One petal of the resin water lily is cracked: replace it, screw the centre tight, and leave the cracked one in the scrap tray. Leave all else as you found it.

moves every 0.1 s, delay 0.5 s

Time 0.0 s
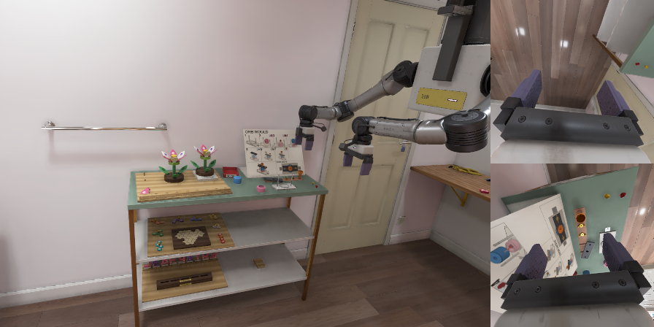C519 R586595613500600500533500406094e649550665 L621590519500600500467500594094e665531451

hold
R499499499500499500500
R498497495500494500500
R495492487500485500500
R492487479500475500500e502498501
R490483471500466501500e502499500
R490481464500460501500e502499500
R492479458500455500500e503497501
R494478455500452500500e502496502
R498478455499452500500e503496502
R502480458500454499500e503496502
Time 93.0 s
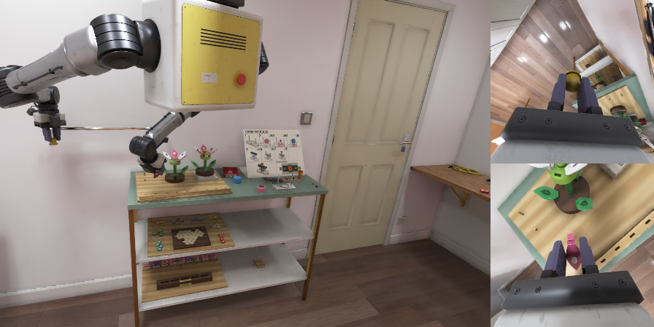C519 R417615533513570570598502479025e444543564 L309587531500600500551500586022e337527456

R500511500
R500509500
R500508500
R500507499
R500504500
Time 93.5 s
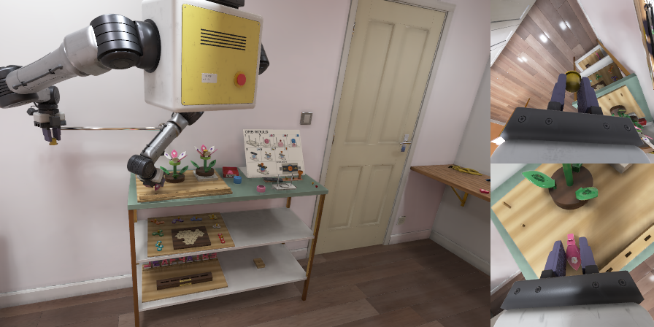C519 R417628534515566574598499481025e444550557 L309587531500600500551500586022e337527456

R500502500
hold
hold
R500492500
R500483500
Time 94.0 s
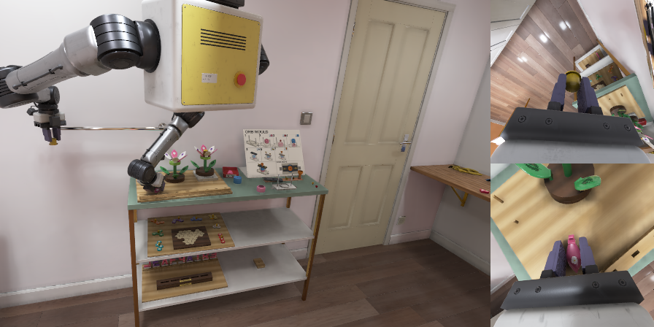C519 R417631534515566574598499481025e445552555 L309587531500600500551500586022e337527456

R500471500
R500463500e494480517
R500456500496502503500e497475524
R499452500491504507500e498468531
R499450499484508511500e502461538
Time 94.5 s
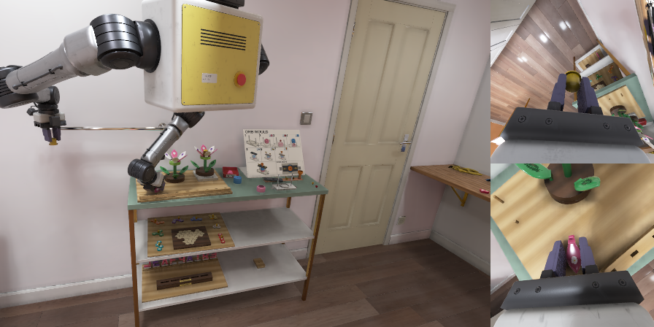C519 R417628534515566573598499481025e445550557 L309587531500600500551500586022e337527456

R499451500479510514500e506455541
R501455509477512514500e523459548
R504462521476513513500e542469553
R506477536475514512500e563482554
R507492547474515511500e578494548
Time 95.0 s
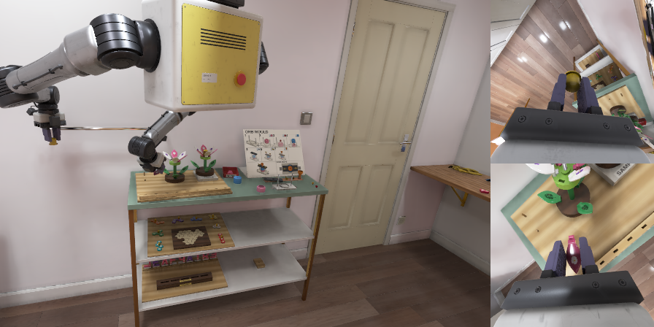C519 R417606533512576564597505476025e443536570 L309587531500600500551500586022e337527456

R508502550474515510500
R508505545475514509500
R505504534480511507500
R503503523485509504500
R501502511492505502500
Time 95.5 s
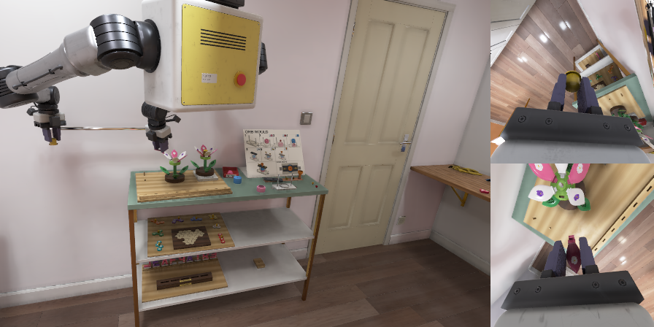C519 R418590546503597523586510450025e467522596 L309587531500600500551500586022e337527456

hold
hold
hold
hold
hold
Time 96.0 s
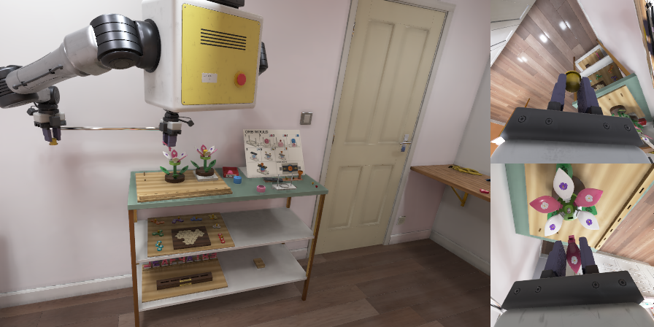C519 R421592562494599492575499433025e492522604 L309587531500600500551500586022e337527456

R501500500
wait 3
R501507500
R502513501
R502516501500501500500
R501515501500501500500
R501516500
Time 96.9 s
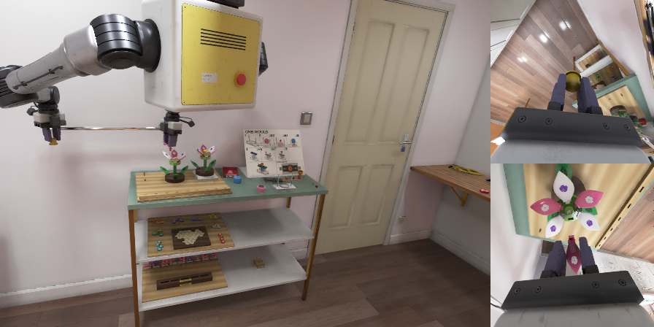C519 R421592562494599492575499433025e492522604 L309587531500600500551500586022e337527456

R500517500
R500515500
R500512500
hold
R500502500
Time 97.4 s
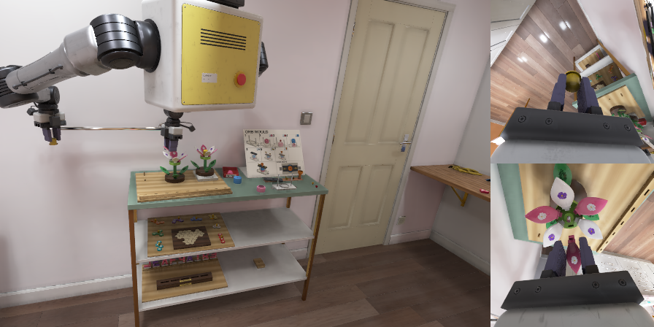C519 R422599562494599492574499433025e493526603 L309587531500600500551500586022e337527456

hold
hold
R499501501
hold
R500501501
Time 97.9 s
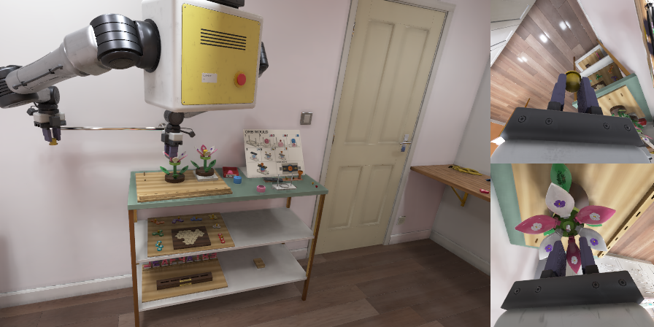C519 R422604562494599492574499433025e492529602 L309587531500600500551500586022e337527456

hold
hold
hold
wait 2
R500501501
R500503501
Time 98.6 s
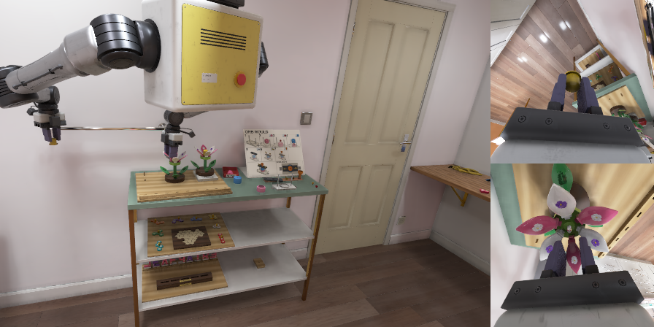C519 R422605563494599492574499433025e492529601 L309587531500600500551500586022e337527456

R500504500
R500504499
R500504500
R500504500
R500503500
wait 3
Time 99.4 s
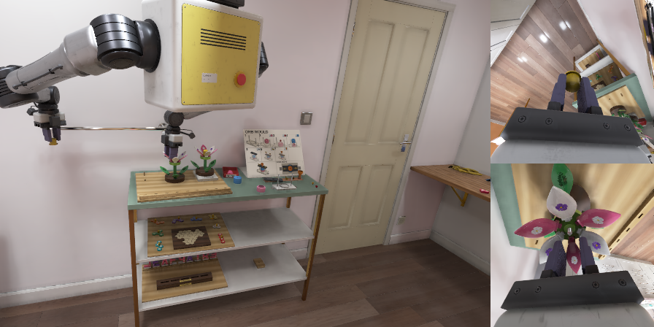C519 R422607563494599492574499433025e492530601 L309587531500600500551500586022e337527456

hold
hold
hold
hold
hold
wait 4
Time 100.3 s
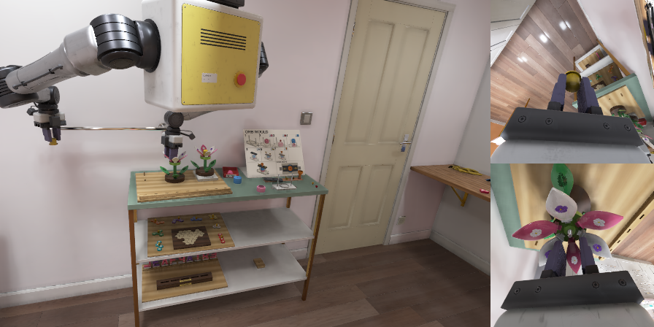C519 R422607563494599492574499433025e492530601 L309587531500600500551500586022e337527456

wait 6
R499500500500500500510
R499500500500500500508
hold
hold
hold
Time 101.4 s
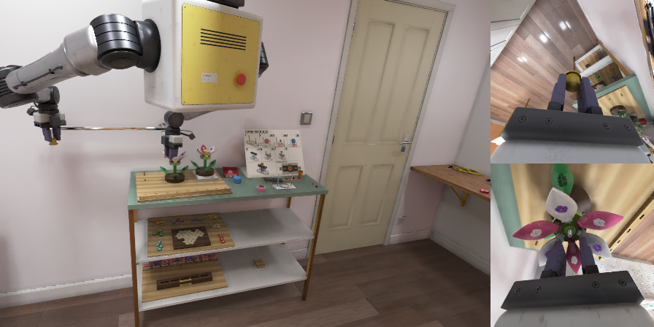C519 R422607563494599492574499433025e492530601 L309587531500600500551500586022e337527456

R501500501
hold
hold
hold
hold
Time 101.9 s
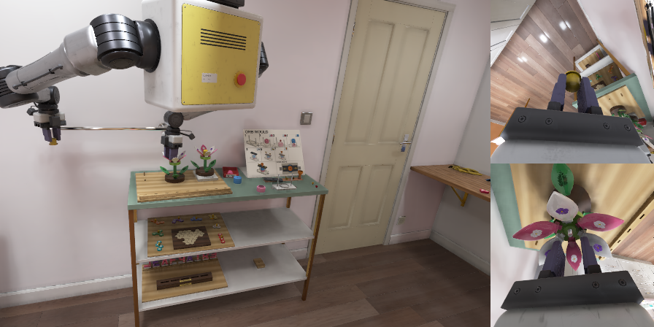C519 R421607563494599492574499433032e492530601 L309587531500600500551500586022e337527456

hold
R500498500
R500494500
R500489500
R500485500
R500484500
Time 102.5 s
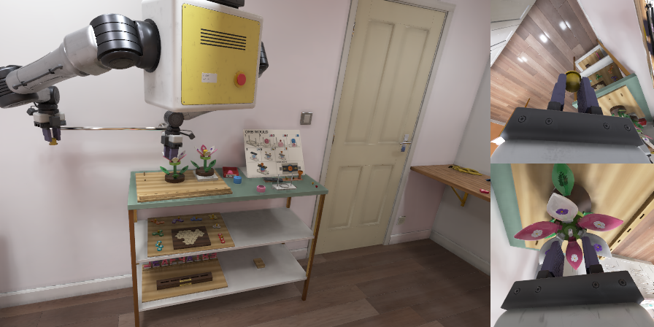C519 R422607563494599492574499433033e492530601 L309587531500600500551500586022e337527456

R499484500e499489504
R499489499
R500495500
hold
hold
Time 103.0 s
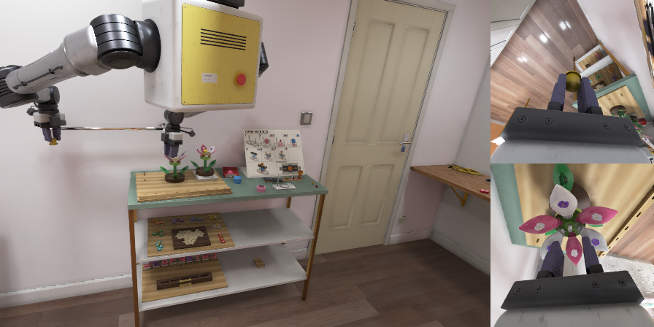C519 R422602563494599492574499433033e493527602 L309587531500600500551500586022e337527456

R500490500 L510500503500497500500
R502480500 L521500506500493500500
R512472503 L536501511500488500500
R525472506 L545501514500485500500
R539480509 L553501515500483500500
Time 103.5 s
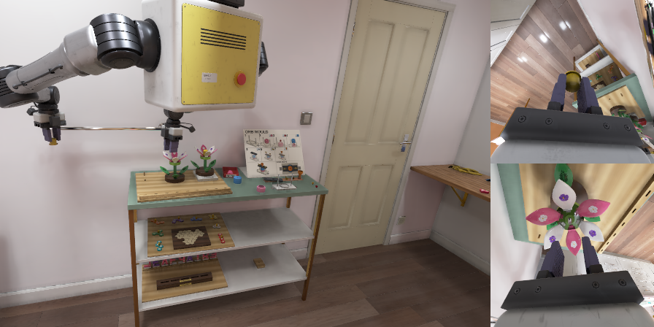C519 R422599563494599492574499433033e493525603 L309587531500600500551500586022e337527456

R548491511 L554500516500483499500
R553497511 L555501516500483499500e508510512
R554497512 L555501517500483500500
R553497512 L554500516500483500500
R553497512e556482490 L555501516500483499500
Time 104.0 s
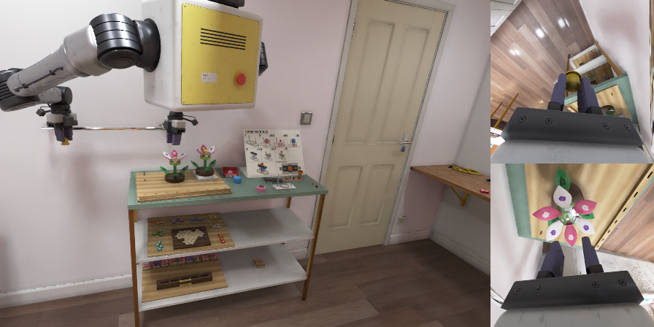C519 R429587565494599492574499433033e503518606 L324587536500600500534500594022e339531457

R553498512 L554501516500483500500
R553497512 L554501516500483500500
R551497511 L555501516500483500500
R545497510 L555501516500483500500
R534498508 L555500517500483500500e526512527
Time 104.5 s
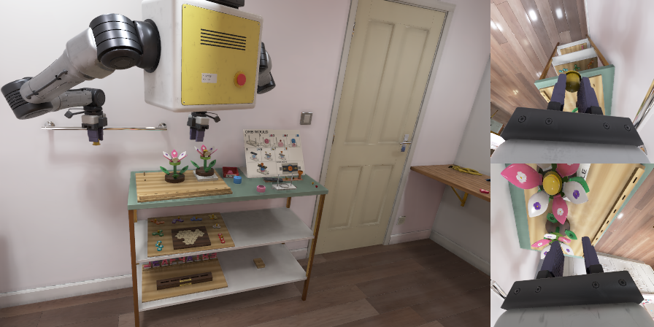C519 R456585571494599492574499433033e533511604 L353587545500600500504500600022e345538465

R523499505 L555500516500483500500e527511527
R510500502 L554500516500483500500e530511527
L554501516500483499500e534512526
R500500500 L554501516500483499500e536511525
L553501516500483500500e538510525
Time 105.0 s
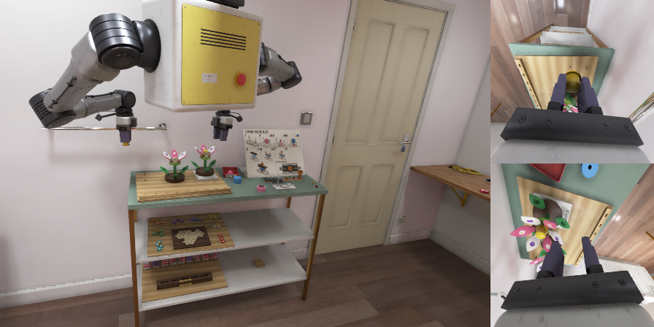C519 R481583577494599492574499433033e558503594 L381588553500600500474500596022e356545477

L552504515500483500500e539510522
L545508513500483500500e537508518
L530513508501486500500
L515514504501490500500
L504510501500495500500
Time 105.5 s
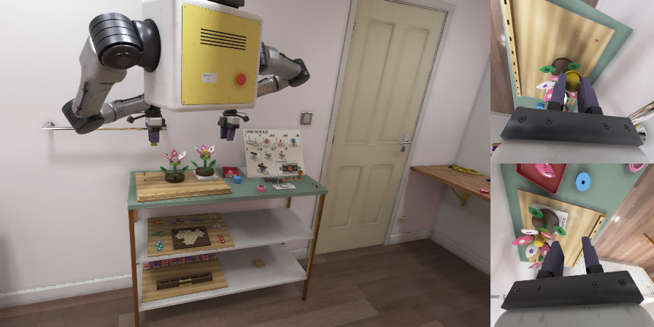C519 R485583578494599492574499433033e561502592 L409588562500600500446500584022e374551491

hold
hold
L500500500
L500501500
L500507500
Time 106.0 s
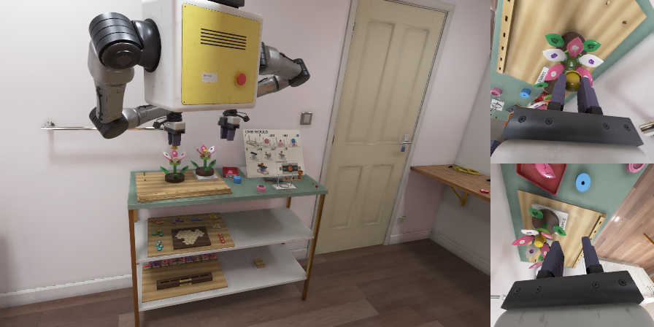C519 R485583578494599492574499433033e561501592 L426593567500600500427500568022e386555496

L500514499
L501517499
L500516499
L500514500
L499512500
L500507500
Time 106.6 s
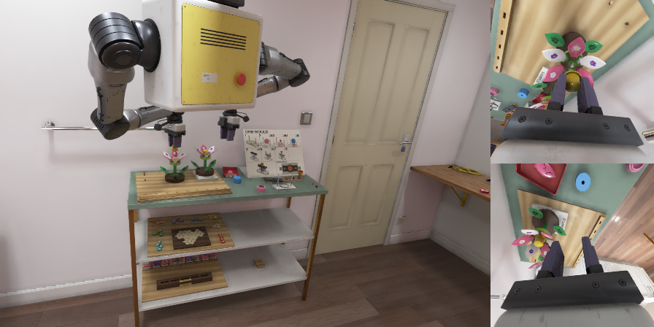C519 R485583578494599492574499433033e561501592 L426596567500600500427500568022e387556495

hold
hold
L500500500
hold
hold
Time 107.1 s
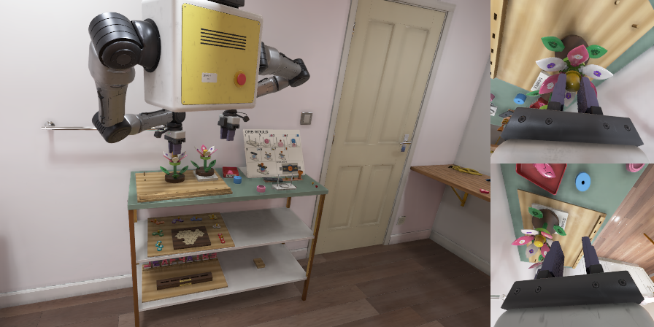C519 R485583578494599492574499433033e561501592 L426603567500600500427500568022e388557494

L500501500
L500503500
L500505500
L500506500
L500505500
L500503500
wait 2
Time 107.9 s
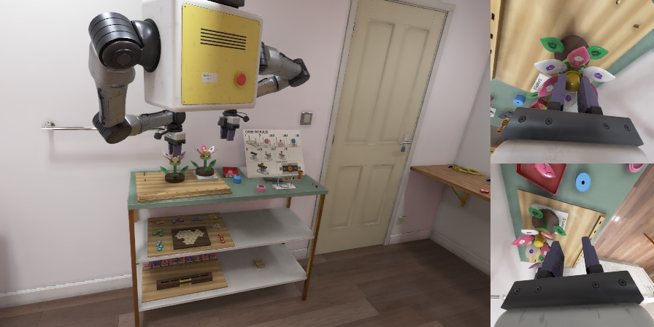C519 R485583578494599492574499433033e561501592 L426604567500600500427500568022e389558494

L500502500500509500500e495496502
L500503500500520500500
L500504500500537500500
L500505500500550500500
L500506499500557500500e488485508
L500506499500558500500e488484509
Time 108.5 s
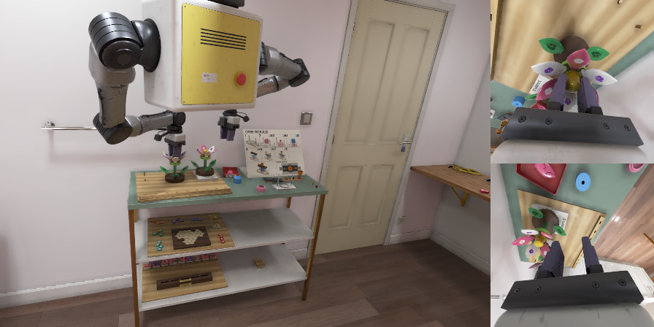C519 R485583578494599492574499433033e561501592 L426606567500600500427500569022e388558494

L500507499500558500500e490485509
L500507499500559500500e492486508
L500507499500559500500e493486508
L500507499500559500500e494486508
L500507499500559500500e495487507
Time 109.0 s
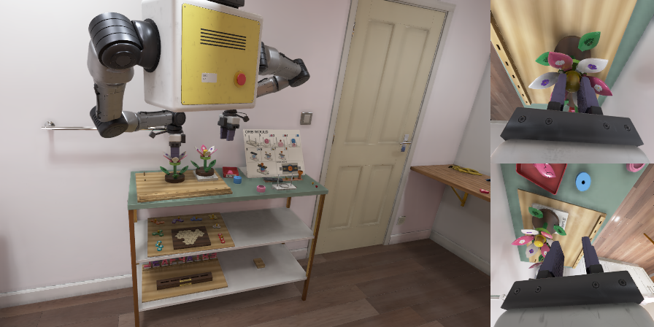C519 R485583578494599492574499433033e561501592 L426606567500600500496500600022e383551498

L500507499500558500500e497488507
L500507499500558500500e497488507
L500507499500559500500e498488507
L500507499500559500500e499489507
L500507499500559500500e500490506
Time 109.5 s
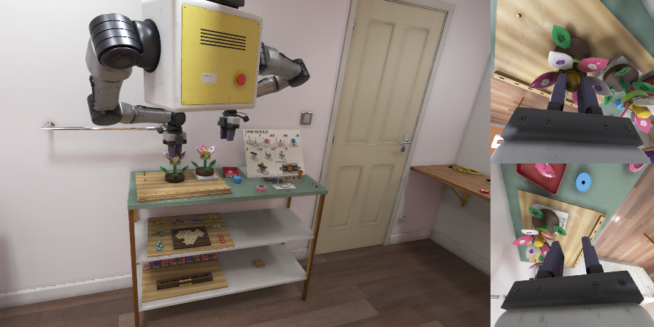C519 R485583578494599492574499433033e561502592 L426606567500600500584500554022e379542502

L500507499500559500500e500490506
L500507499500558500500e501490506
L500507499500559500500e501491506
L500507499500559500500e501492505
L500506499500559500500e501492505
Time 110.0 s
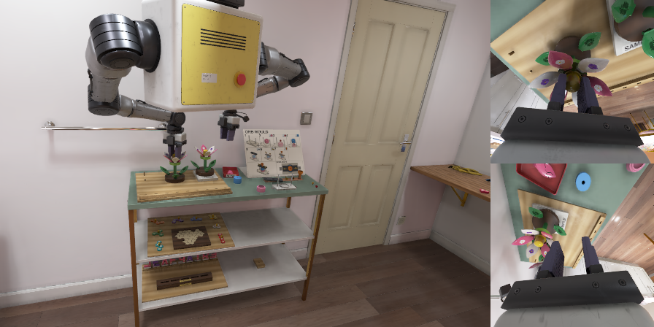C519 R485583578494599492574499433033e561502592 L426606567500600500589500455022e377535506

L500505499500558500500e502492505
L500504499500554500500e502493505
L500504500500546500500e502494504
L500503499500529500500
hold
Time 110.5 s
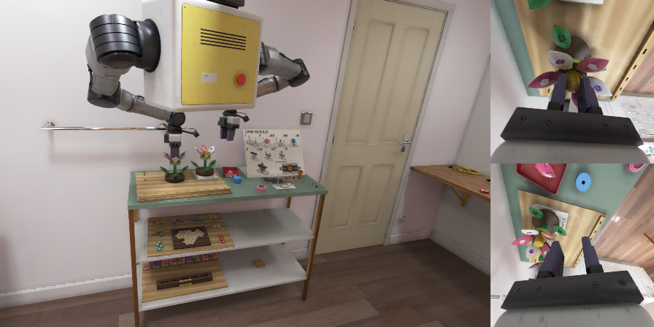C519 R485583578494599492574499433033e561502592 L426606567500600500506500400022e377529509

hold
hold
L500502499500500500510
L501501499500499500508
L501501499500491500500
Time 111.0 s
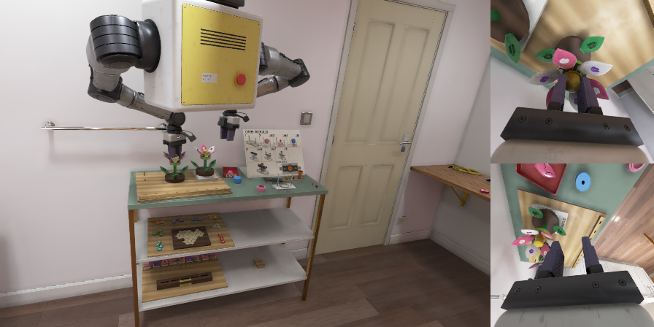C519 R485583578494599492574499433033e561502592 L426606567500600500437500423022e377526511

L501501499500480500500
L500501499500464500500
L499500500500450500500
L500500500500443500500e500508496
L501500500500442500500
L500500501500442500500
L500501500500442500500
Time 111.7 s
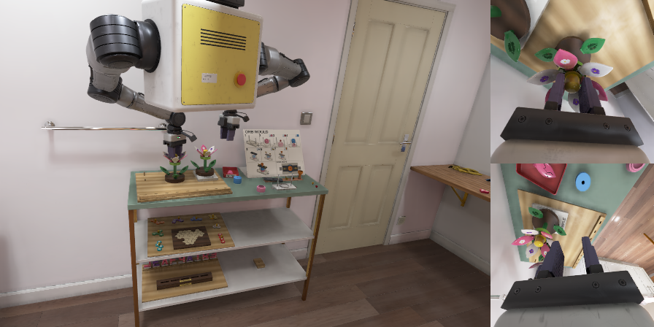C519 R485583578494599492574499433033e561502592 L426606566500600500452500412030e377527510

L500500500500442500500e500511494
L500500500500442500500
L500500500500442500500
L500501499500442500500e502512493
L500500500500442500500
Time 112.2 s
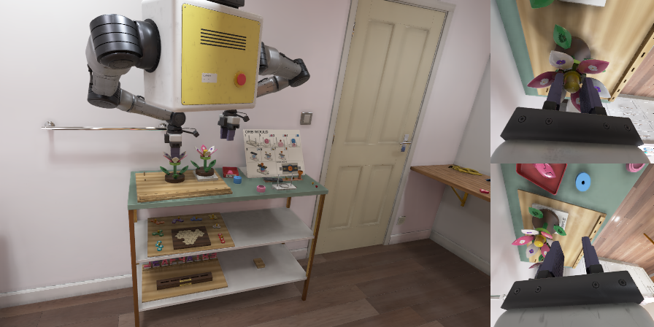C519 R485583578494599492574499433033e561501592 L426606567500600500549500413030e377533507

L500500500500442500500
L500500500500442500500
L500500500500442500500e505514492
L500500500500442500500
L500501500500442500500
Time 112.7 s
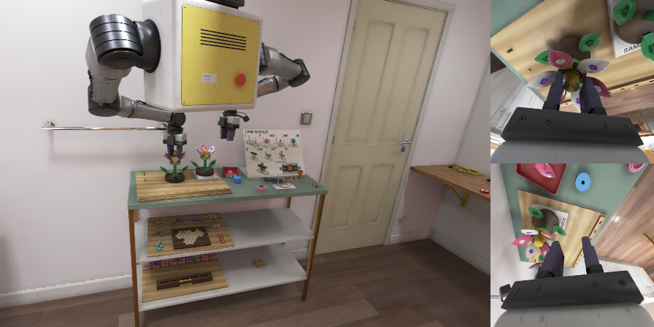C519 R485583578494599492574499433033e561501592 L426606566500600500600500498030e378539504

L500501500500442500500e507515492
L500500500500442500500
L500500500500442500500
L501501499500443500500e512515492
L500500500500447501500
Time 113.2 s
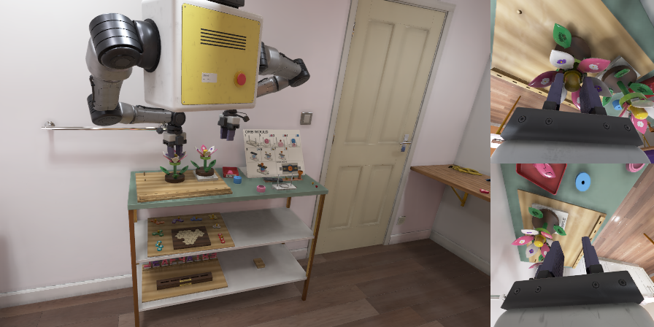C519 R485583578494599492574499433033e561501592 L426606567500600500552500585030e381548499

L500499501500454501500
L500501500500472500500
R500500500 L500501500500489500500
hold
hold
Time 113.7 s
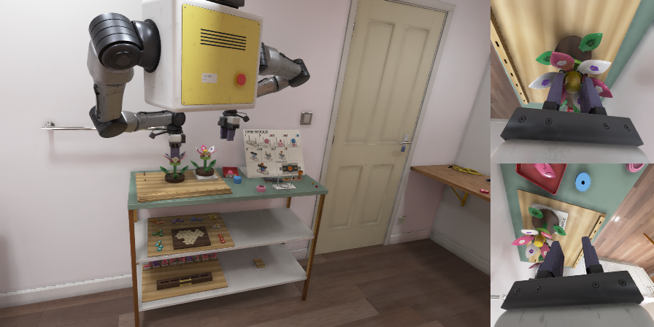C519 R485583578494599492574499433033e561501592 L426606566500600500454500589030e386555495

L501500500500500500470
hold
hold
hold
hold
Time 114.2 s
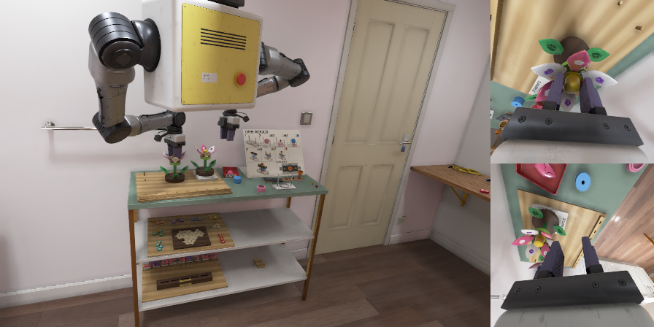C519 R485583578494599492574499433033e561501592 L426606567500600500426500568030e388557494

hold
hold
hold
hold
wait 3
L500500500500502500500
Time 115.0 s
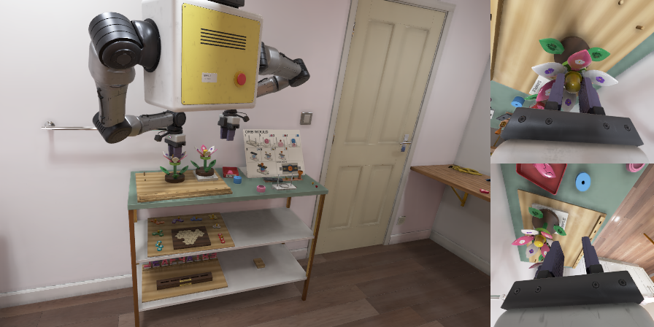C519 R485583578494599492574499433033e561501592 L426606567500600500426500568023e389557494

L500501500500510500500
L500501500500520500500e493494504
L500502500500536500500
L500503500500550500500
L501504499500557500500e488484508
L500505499500558500500e489483509
L500506499500559500500e490484508
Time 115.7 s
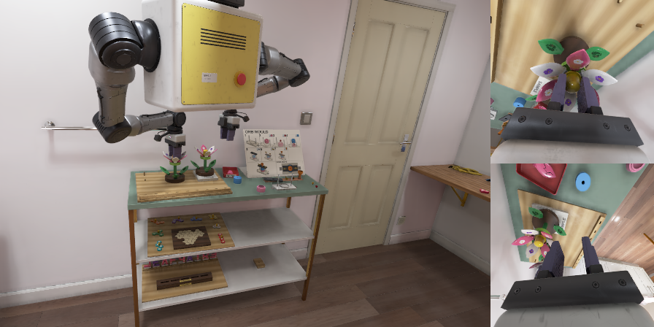C519 R485583578494599492574499433033e561501592 L426606567500600500433500574022e387556495

L500506499500559500500e492486508
L501506499500559500500e494487508
L501506499500558500500e495487508
L501506499500558500500e496487508
L501506499500558500500e497487507
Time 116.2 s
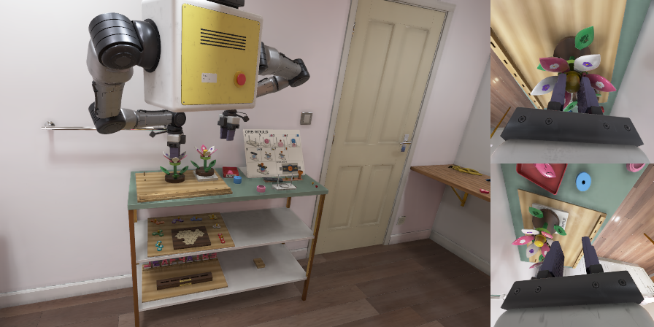C519 R485583578494599492574499433033e561501592 L426606567500600500517500599022e382548499

L501506499500559500500e498488507
L501506499500559500500e498488507
L501506499500559500500e499489507
L501506499500559500500e500489507
L501506499500558500500e500490506
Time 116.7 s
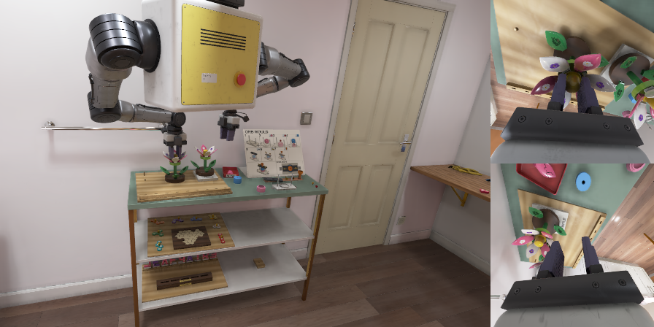C519 R485583578494599492574499433033e561501592 L426606567500600500593500536022e378540503

L501506499500558500500e501491506
L501506499500559500500e502491507
L501506499500559500500e502491506
L501505499500559500500e502492505
L501504499500558500500e502492505
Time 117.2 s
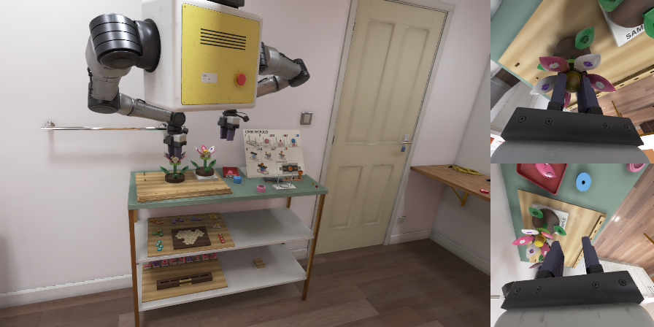C519 R485583578494599492574499433033e561501592 L426606567500600500578500437022e377533507

L500504499500554500500e502492505
L500503500500547500500
L500502500500529500500
hold
hold
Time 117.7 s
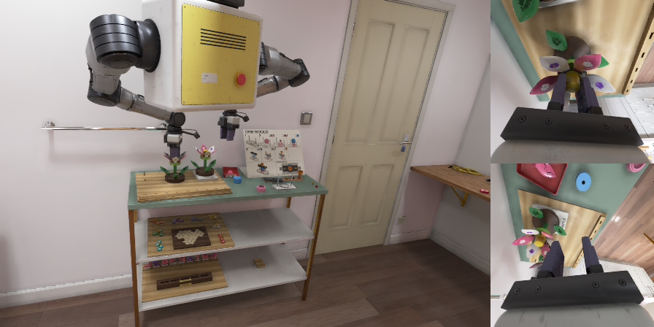C519 R485583578494599492574499433033e561501592 L426606567500600500485500401022e377528510

hold
L501501499500500500510
L501500499500499500507
L501500499500491500500
L500500499500480500500
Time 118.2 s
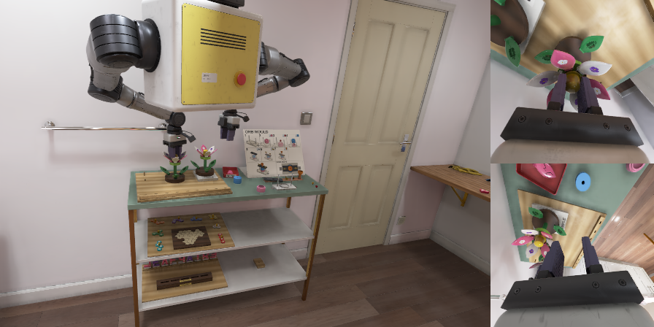C519 R485583578494599492574499433033e561501592 L426606567500600500436500423022e377526511

L500500500500464500500
L500500500500450500500e499507497
L500500500500444500500
L500500500500442500500
L500500500500442500500
L500500501500442500500e501510495
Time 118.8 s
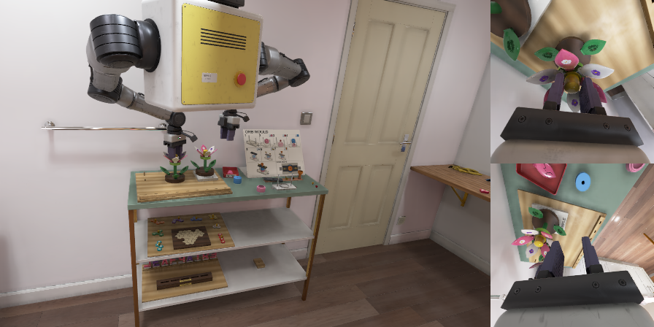C519 R485583578494599492574499433033e561501592 L426606566500600500460500408029e377527510

L500500500500442500500
L500500500500442500500
L500501499500442500500
L500501500500442500500e503512494
L500500500500442500500
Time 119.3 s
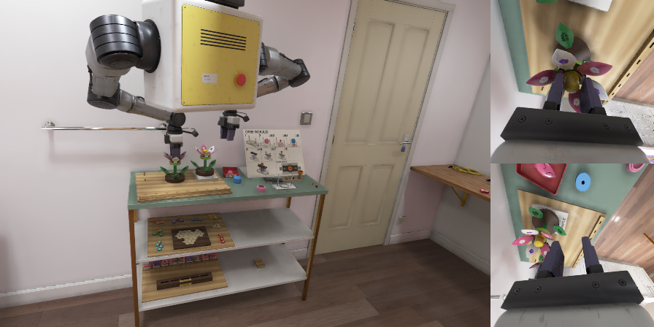C519 R485583578494599492574499433033e561502592 L426606566500600500558500418029e376532508

L500500500500442500500
L500500500500442500500e504514493
L500501500500442500500
L500500501500442500500
L500500500500442500500e506514492
